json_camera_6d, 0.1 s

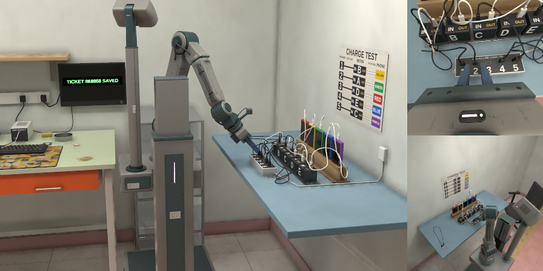R 220 55 2125, 66 69 30, 17 25 -95, 24. Base. Camera 670, 0 -97 -25
{"arm": {"position": [0.220, 0.055, 2.125], "rotation": [0.732, -0.680, -0.045, 0.172, 0.248, -0.953], "gripper": 0.024}, "base": [0.000, 0.000, 0.000]}

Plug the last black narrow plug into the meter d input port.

{"arm": {"position": [0.203, 0.020, 2.127], "rotation": [0.766, -0.641, -0.049, 0.172, 0.278, -0.945], "gripper": 0.024}, "base": [0.000, 0.000, 0.000]}
